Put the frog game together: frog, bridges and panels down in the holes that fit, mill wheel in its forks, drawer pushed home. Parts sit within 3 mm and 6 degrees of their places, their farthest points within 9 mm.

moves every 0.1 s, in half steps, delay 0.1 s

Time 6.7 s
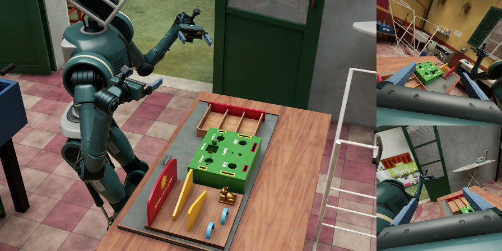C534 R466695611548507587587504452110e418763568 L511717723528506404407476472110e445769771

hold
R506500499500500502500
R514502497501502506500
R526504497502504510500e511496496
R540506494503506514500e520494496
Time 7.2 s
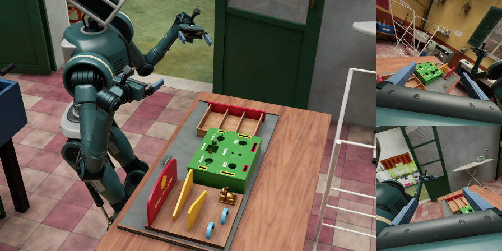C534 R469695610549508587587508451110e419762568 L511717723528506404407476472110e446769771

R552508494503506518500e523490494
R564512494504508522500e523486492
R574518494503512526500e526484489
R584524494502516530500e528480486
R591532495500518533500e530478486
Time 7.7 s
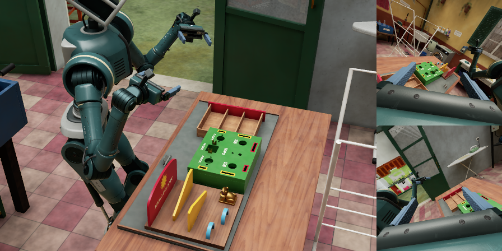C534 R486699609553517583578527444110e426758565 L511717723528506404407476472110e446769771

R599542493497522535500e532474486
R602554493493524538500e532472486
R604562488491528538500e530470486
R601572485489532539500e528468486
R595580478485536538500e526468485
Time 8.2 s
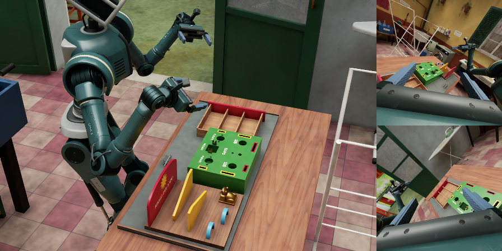C534 R512714606561541568552545427110e434751561 L511717723528506404407476471110e445769771

R592586468480538534500e526466485
R583588458477540531500e522466486
R572588450475542529500e520466486
R560584440474542525500e516466487
R552578431471540520500e512468488
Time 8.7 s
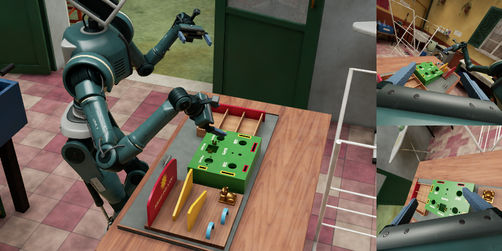C534 R533737595563569534509537408110e440742558 L511717723528506404407476472110e446769771

R541572427470538516500e510470488
R532564425470536514500e508472488
R522552424473532509500e506474491
R517542428475528507500e502478491
R510534437476524505500e503482493
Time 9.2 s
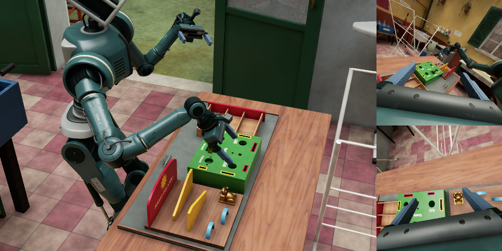C534 R541752576560580496477513403110e442735555 L511717723528506404407477472110e445769771

R508526446480520504500e503484493
R504518456484514503500e501488496
R502510469490510502500e502492498
R501504484
R499502494498502500500
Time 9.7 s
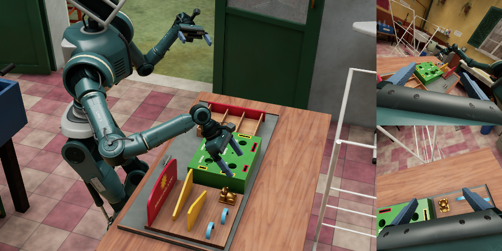C534 R542757566556580480465500406110e442732554 L511717723528506404407476472110e445769771

hold
hold
R500502502
R500512502
R500526502500500500460
R500546502500500500460
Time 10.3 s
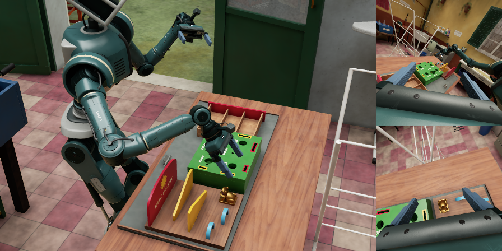C534 R542758566556580479465500406109e442733554 L511717723528506404407476472110e445769771

R499564504500500500460
R499580504502498500468
R499582504
R498574502
R500558502
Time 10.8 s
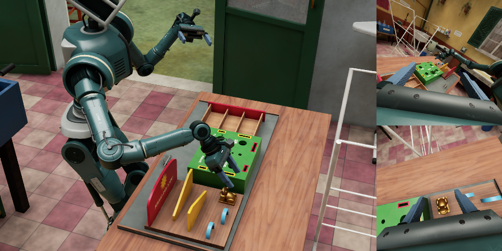C534 R542777567556580480466501406064e439739556 L511717723528506404407476472110e445769771

R500538502
R498524502
R500510500
hold
hold
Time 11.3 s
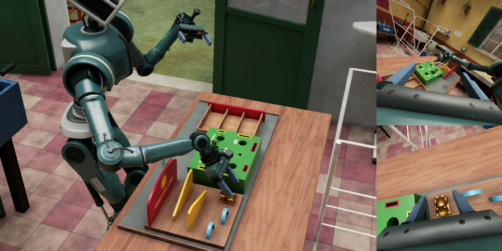C534 R542784567556580480466501406064e439741557 L511717723528506404407476472110e445769771

hold
R500506502
R499516504
R499532504
R499540504498500500500
R500544502
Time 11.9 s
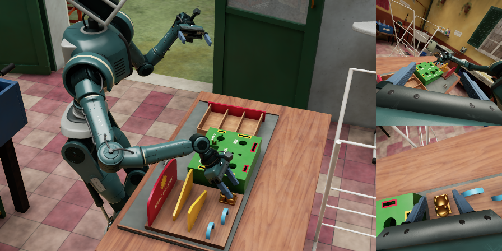C534 R542789568556580480466501406064e439743558 L511717723528506404407476472110e445769771

R500544502500500500487
R500536500
R500524500
R500510500
hold
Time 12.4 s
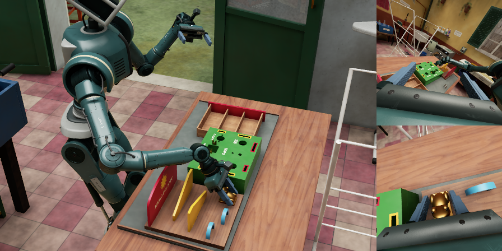C534 R542798568556580480466501406051e439746560 L511717723528506404407476472110e445769771

hold
R500500500500500500484
hold
hold
hold
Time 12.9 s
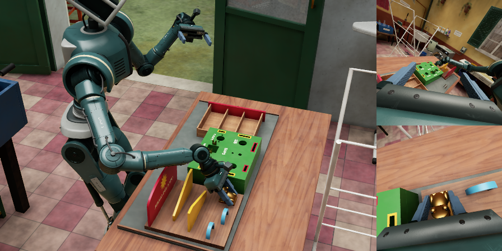C534 R542798568556580480466500406044e439746560 L511717723528506404407476472110e445769771

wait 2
R500492500
R500484500
R500468500
R501454504
R503438518
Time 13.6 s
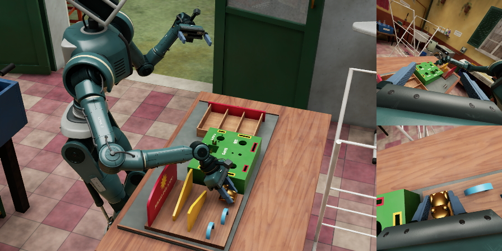C534 R542792568556580480466501406044e439744559 L511717723528506404407476472110e446769771

R506428531
R512424551
R516428570
R519442588500498500500
R520462596
